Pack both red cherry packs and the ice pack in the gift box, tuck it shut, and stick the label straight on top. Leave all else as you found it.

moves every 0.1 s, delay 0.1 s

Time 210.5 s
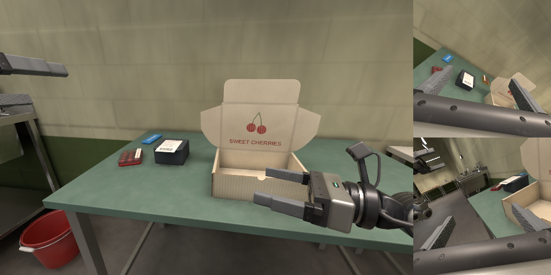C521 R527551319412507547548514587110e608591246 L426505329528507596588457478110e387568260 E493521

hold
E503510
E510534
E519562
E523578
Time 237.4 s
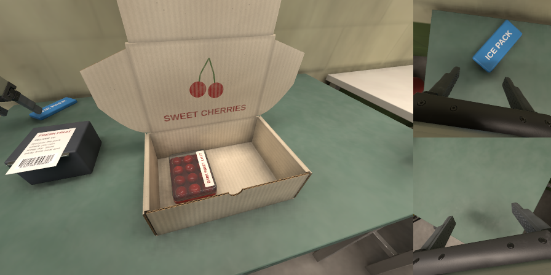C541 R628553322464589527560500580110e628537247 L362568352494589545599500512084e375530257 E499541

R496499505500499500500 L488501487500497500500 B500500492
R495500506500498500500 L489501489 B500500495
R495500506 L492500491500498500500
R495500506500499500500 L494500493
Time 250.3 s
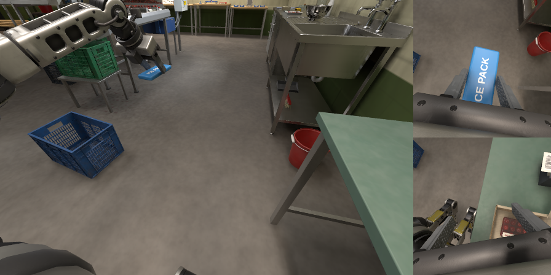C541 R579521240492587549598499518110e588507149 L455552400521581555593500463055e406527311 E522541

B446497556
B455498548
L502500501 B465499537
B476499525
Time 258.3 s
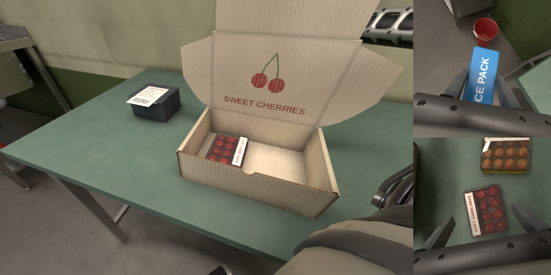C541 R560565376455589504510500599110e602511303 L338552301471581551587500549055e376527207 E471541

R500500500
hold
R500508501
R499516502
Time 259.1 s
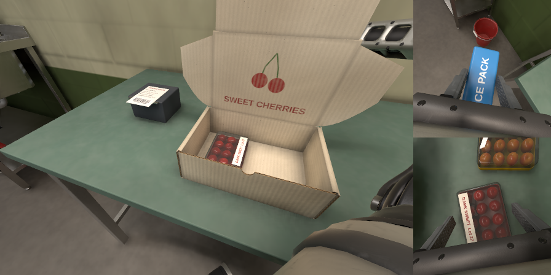C541 R559573376455589505510500599110e601513305 L338552301471581551587500549055e376527207 E471541

R500500500
R500500499500500500474
hold
hold
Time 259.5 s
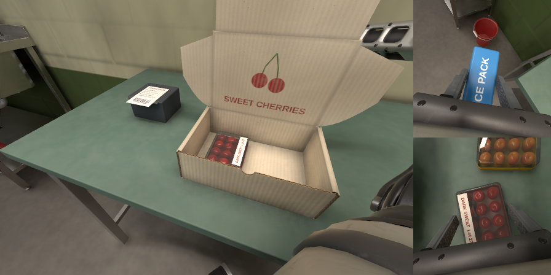C541 R558574377455589505510500599085e601513305 L338552301471581551587500549055e376527207 E471541

hold
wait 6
R500482500 L510492505
R500463499501500501500 L521484511
R499449494 L527479515
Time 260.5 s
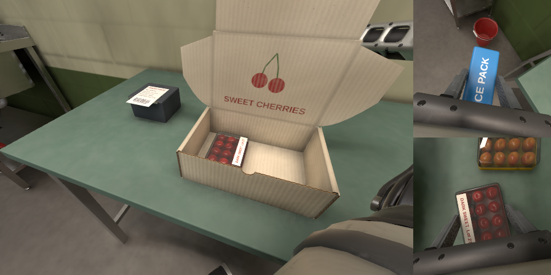C541 R559571376455589504510500599086e601512304 L339551302471581551587500549055e376526207 E471541

R499450486501501501500 L524482513
R498462478501501501500e516508484 L515489508
R499478473e522531483 L505496503
R499487471501500501500e519550491
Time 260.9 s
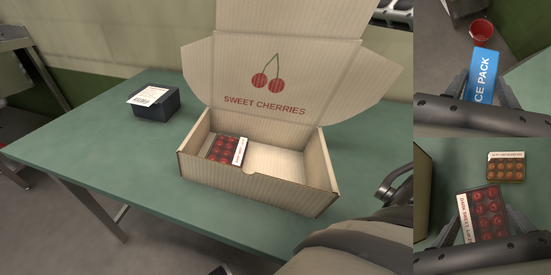C541 R558552371454588507511498599086e605510299 L349544307471581551587500549055e376523212 E471541

R497496476501499500500e509563502
R500507482500499500500e499564507 L500499499e500498499
R505515486e496553503
R506516486e496542498
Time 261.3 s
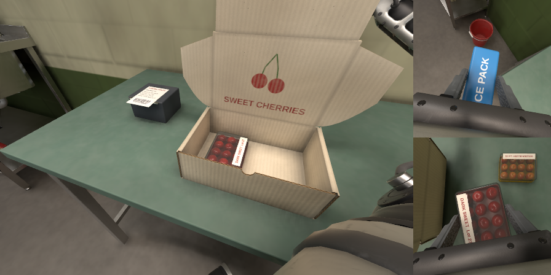C541 R558550361453588508511497599086e609535298 L349544307471581551587500549055e377523212 E471541

R504515487500501500500e497533495
R506522495e500523492
R511533508e501514493 L500500500
R509529519499499500500
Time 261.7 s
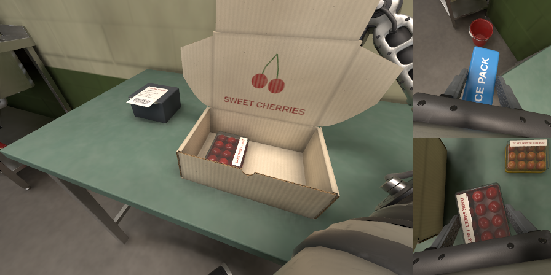C541 R560556357453588509512497599086e608549296 L349544307471581551587500549055e376523212 E471541

R499511524499498500500e504465506
R492493525499499499500e505431508
R486482519499500498500e498420508
R476470507499500499500e491433506
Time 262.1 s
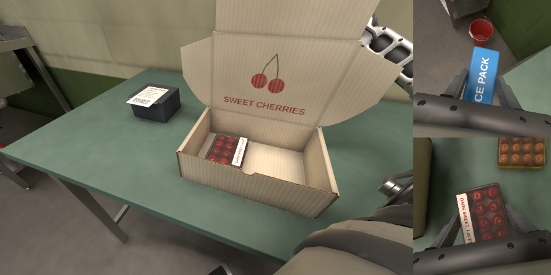C541 R560564366453588506510499599086e609536297 L349544307471581551587500549055e376523212 E471541

R472469497499500499500
R484481496
R495495498
hold
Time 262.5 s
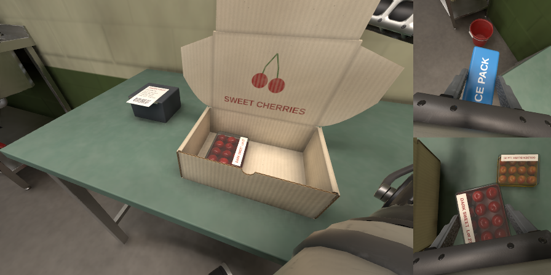C541 R552554367455589505510500599086e606516299 L349544307471581551587500549055e377523212 E471541

hold
hold
hold
B501500494
B504500481
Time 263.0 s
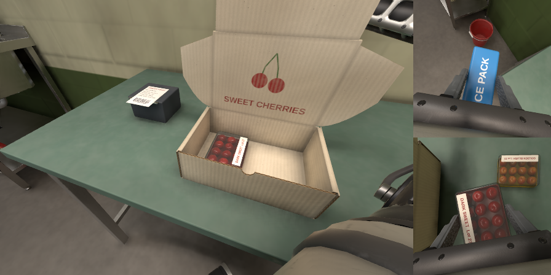C541 R552553367455589505511500599086e606516299 L349544307471581551587500549055e376523212 E471541

R501500500 L501500501 B507500466
L501500502 B510500453
R501500500 B512499442
R501499500 L501499501 B514499433
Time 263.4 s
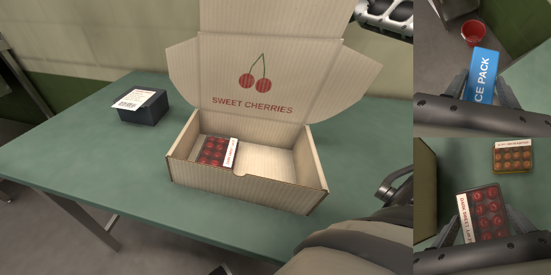C541 R552553367455589505511500599086e606516299 L349544308471581552587500549055e377523212 E471541

L501499501 B515499427
R501500500 B515499425
L500500500 B515499426
B514499429
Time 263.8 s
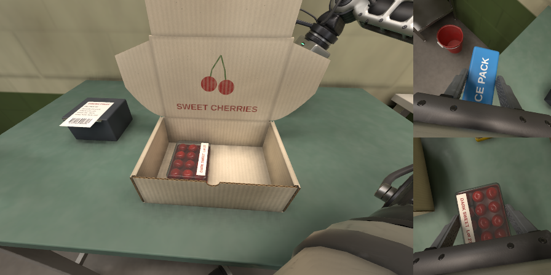C541 R552553367455589505511500599086e607517299 L349544308471581551587500549055e377523212 E471541

B513499436
B511499446
B509500458
R499499500 L499499498 B506500471
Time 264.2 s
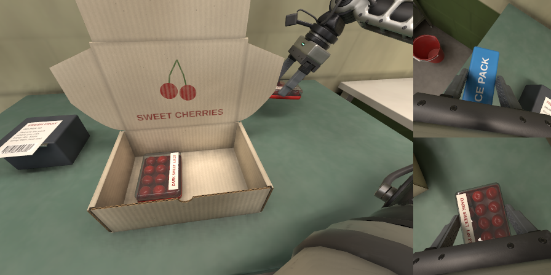C541 R552553367455589505511500599086e607517299 L349544308471581551587500549055e377523212 E471541

B503500485
R498499500 L499499498 B495500491
B483500485
R501499498 B468501471
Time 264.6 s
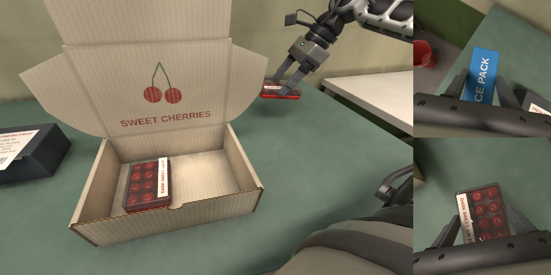C541 R552553367455589505511500599086e607516299 L349544308471581551587500549055e377523212 E471541

L502498499 B454501458
R502499499 L502499500 B445502449
B440503444
B441504444
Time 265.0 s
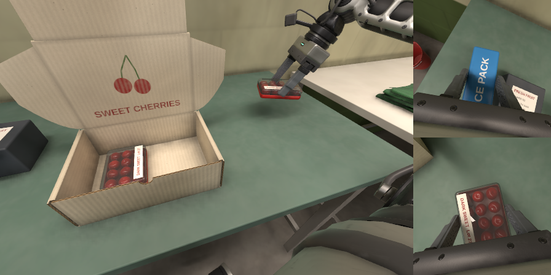C541 R552554366455589505511500599086e610516294 L349544308471581551587500549055e378523212 E471541

B445503448
R500500500 B454502456
B466501468
L499500500 B481501482
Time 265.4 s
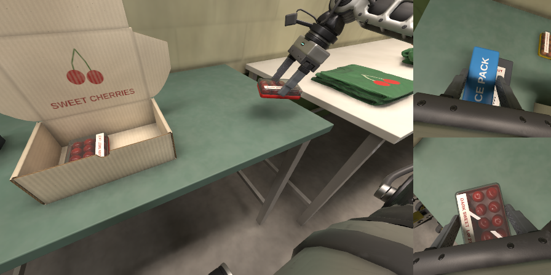C541 R552553367455589505511499599086e606517299 L349544308471581551587500549055e376523212 E471541

R498500501 L498501500
R497500501 L498501500
hold
R500500500
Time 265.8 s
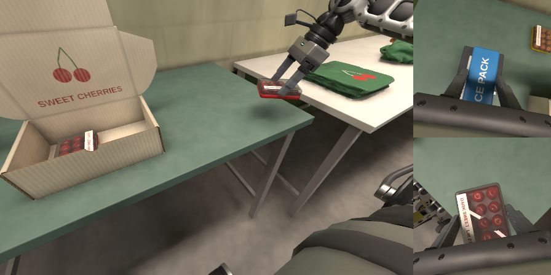C541 R552553367455589505511500599086e606516299 L349544307471581551587500549055e377523212 E471541

hold
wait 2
E507500
E530500
E561500
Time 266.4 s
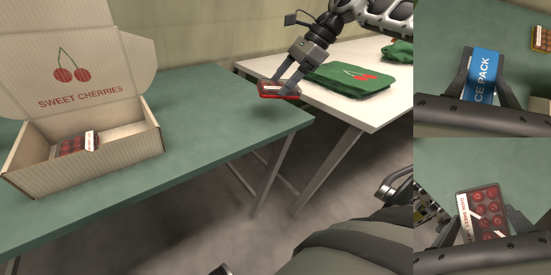C541 R552553366455589505511500599086e607516299 L349544308471581552588500548055e376523213 E471541

E589500
E599500
E587500
E557500
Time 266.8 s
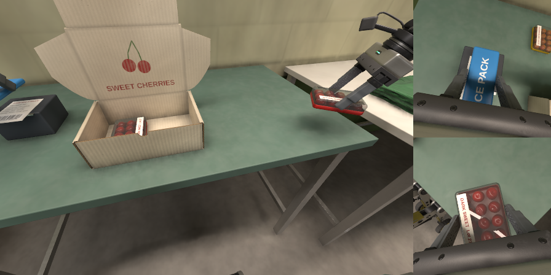C541 R592553344459589519540500591086e623516263 L380544350488581558598500520055e378523250 E489541

hold
hold
hold
hold
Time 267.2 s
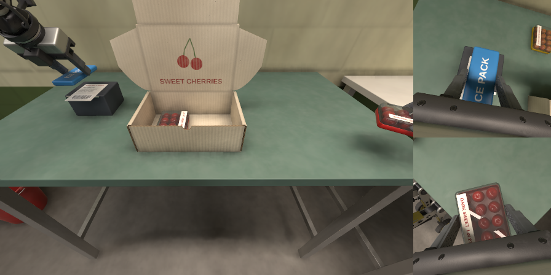C541 R612553324463589526557500582086e627516239 L406544370499581559600500500055e384523273 E500541

hold
hold
R499504487500501500500
R497509474500503500500
R494512471500503500500e502589496
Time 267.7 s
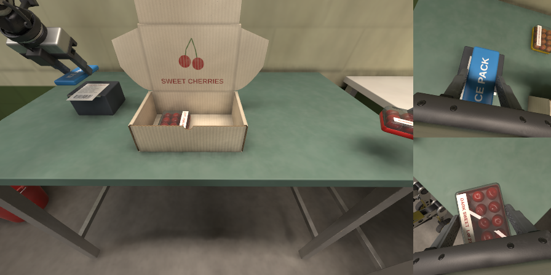C541 R613555320464589527559500581086e629520236 L407544371500581559600500500055e385523274 E500541

R487518482500505500500e494569501
R480526492499507500500
R477521503499506500500
R480509511500504500500
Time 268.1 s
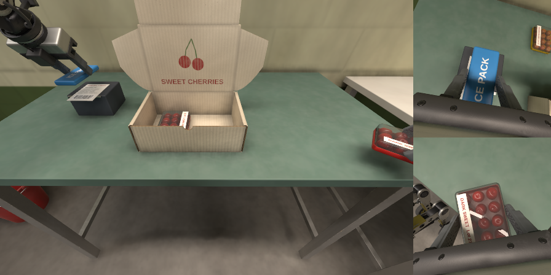C541 R606563314466589530565500576086e628549235 L407544371500581559600500500055e384523274 E500541

R483499515500503500500
R484498515500503500500
R485498515500504501500e503473506
R485497513500504501500e501487509
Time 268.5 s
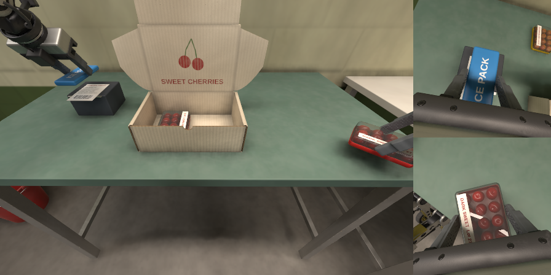C541 R599564320468590531569500573086e629542236 L407544371500581559600500500055e384523274 E500541

R485494511501503501500e498506514
R484493509500503500500
R483493509500503500500
R484493509500503500500
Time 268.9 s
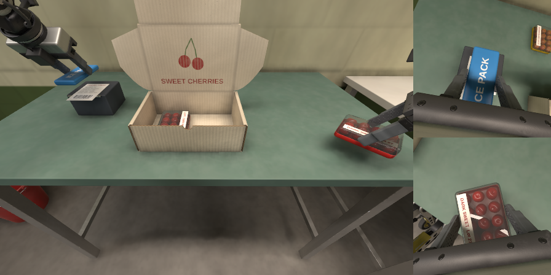C541 R592562324469589532572500569086e628542242 L407544371500581559600500500055e384523274 E500541

R479492510500504500500
R467486512501507500500
R456481513501509500500
R452480511500510500500e481500543
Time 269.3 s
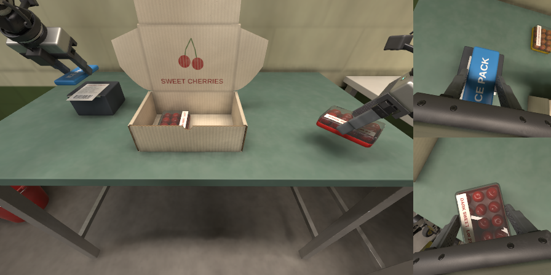C541 R583558328471589535577500564086e624548254 L407544371500581559600500500055e384523274 E500541

R451482510500510500500e481493540
R450483509500511500500e477492541
R449485508500511501500
R449487508500512501500
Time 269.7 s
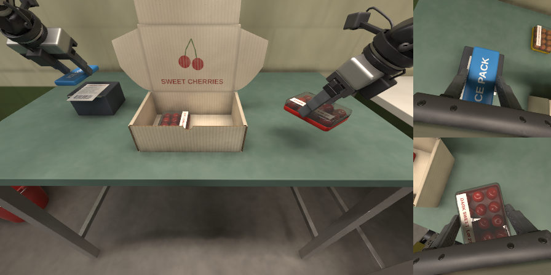C541 R560550333478589539587500550086e615547272 L407544371500581559600500500055e384523274 E500541

R449490509501512500500
R448492511501512500500
R448495512500513501500
R449497513500514501500
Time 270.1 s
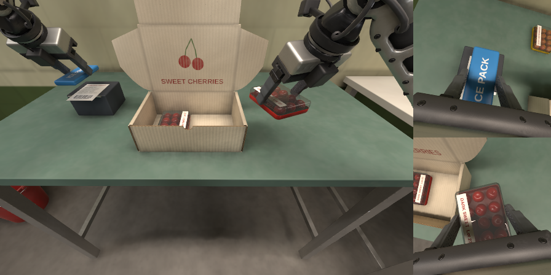C541 R541546337484589542593499536086e599544289 L407544371500581559600500500055e384523274 E500541

R449500514500514501500
R450502515500514500500e458477520
R451504517500514500500e463468515
R452505519501515500500e462465511 Le500499500
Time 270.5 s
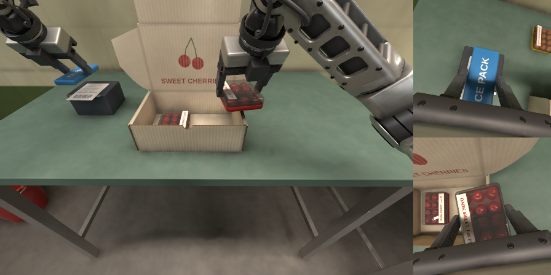C541 R519546343493589544599500516086e580537300 L407544371500581559600500500055e384523274 E500541

R460506517501513501500e465470507
R478504510e480485503
Re496494500
R501500500500500501500
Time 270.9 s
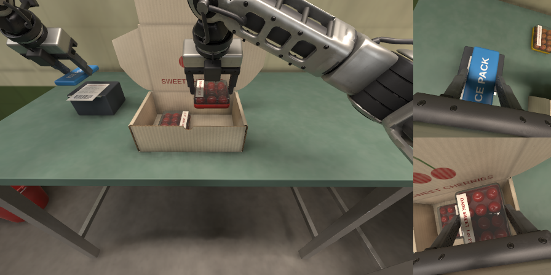C541 R503548349501589545600500499086e566526304 L407544371500581559600500500055e385523274 E500541

hold
hold
R499521500e504502500
R497542500e507512500
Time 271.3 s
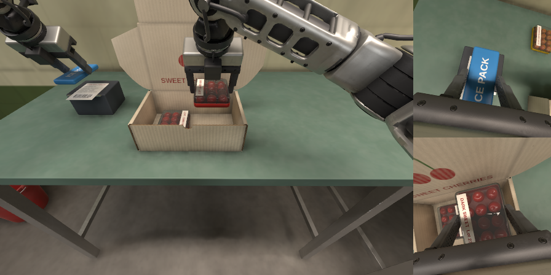C541 R503548349500589546600500499086e567525304 L407543371500581559600500500055e385523274 E500541

R498551500
R499546499
R500535499500499500500
R500523499500499500511
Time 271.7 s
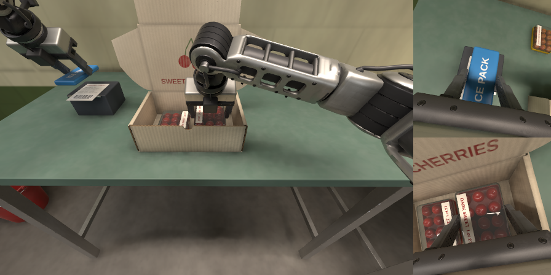C541 R502569349500589545600500499086e569533304 L407544371500581559600500500055e384523274 E500541

R500511500500500500500
hold
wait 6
R500499501
hold
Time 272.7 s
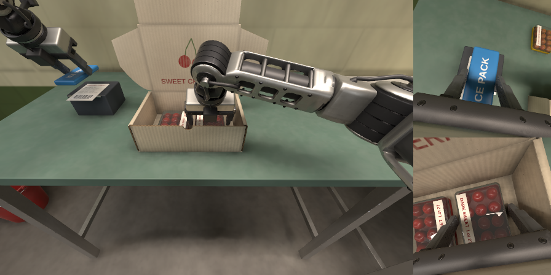C541 R502573349500589545600500499097e570536303 L407544371500581559600500500055e384523274 E500541

hold
hold
R499486497500499500500 L514497482
R498470494500498500500 L527494464
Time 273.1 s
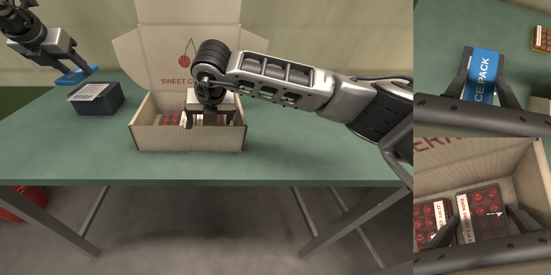C541 R502573349500589545600500499097e570536303 L407544371500581559600500500055e384523274 E500541

R495457493501494499500 L534492456
R495455496501490499500 L536494459500501499500
R506458500501488499500 L540496463
R522464503501488499500 L544498467
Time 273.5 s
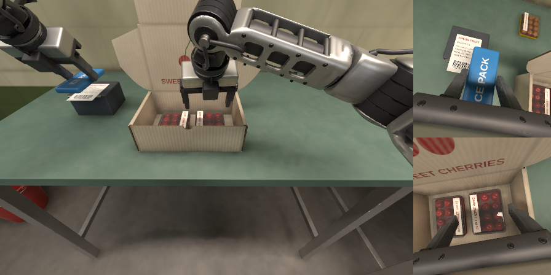C541 R500557347497589546600499508097e569528303 L420542355500580559600500499055e380523268 E500541

R537477505501488500500 L549502475
R544489505501487500500 L552506483e514492520
R548499503500487500500 L554508491e521490527
R548503502499487500500 L554510497
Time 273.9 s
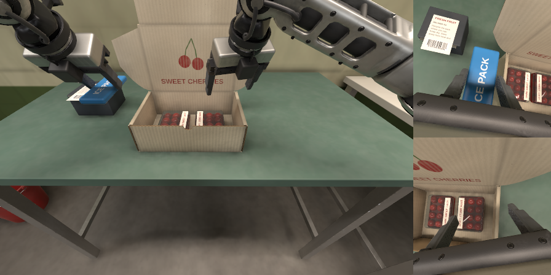C541 R514547349489588546597498526097e582525299 L439542344501580559600500499055e383521272 E500541

R547508500499487500500 L554511504
R546511498499486500500 L553512510
R546514495498486500500 L551511515
R543514493498487500500 L547510516499500500500
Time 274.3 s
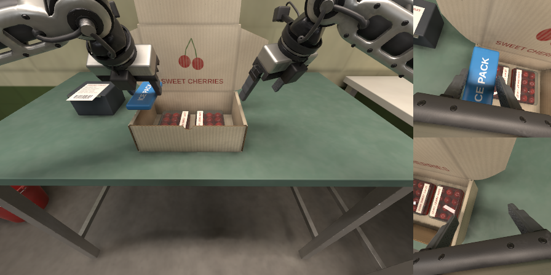C541 R536550349479589542588499547097e600530290 L465547346501581559600500499055e397518286 E500541

R526509495499492500500 L529506511
R509503498 L510502504
hold
hold
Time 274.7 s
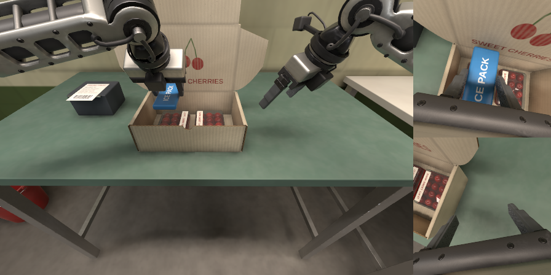C541 R545553347475589538583500555097e609533282 L475550350500581558600500499055e408518294 E500541

hold
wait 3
L499500500
hold
hold
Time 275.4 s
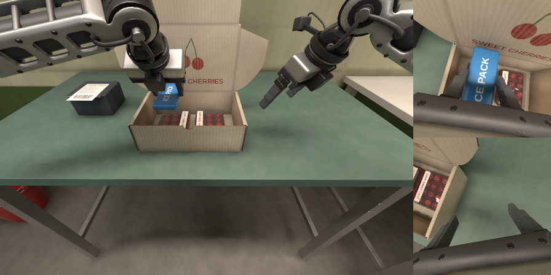C541 R545553347475589538584500555097e609533282 L475550350501581558600500499055e408518294 E500541

hold
L501515500
L502531499e498511501
L502537499
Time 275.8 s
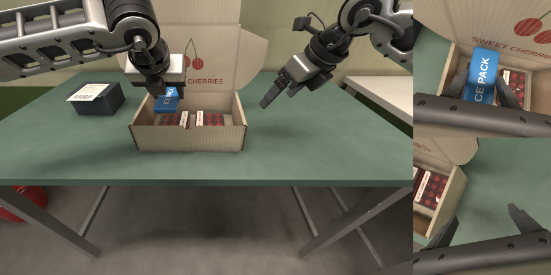C541 R545553347475589538584500555097e609533282 L475554350501581558600500499055e407519294 E500541

L501531499
L500523499
L500516500500500500517
L500507500
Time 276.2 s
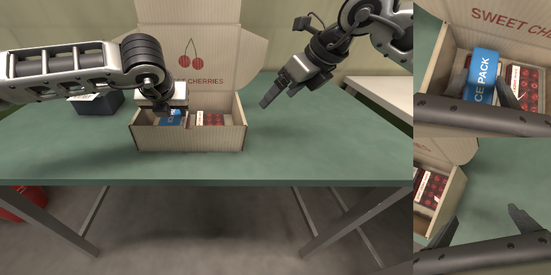C541 R545553347475589538584500555097e609533282 L475566349501581559600500499060e407525294 E500541

hold
L500500500
hold
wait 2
R501491508500493500460 L500483496500502500500
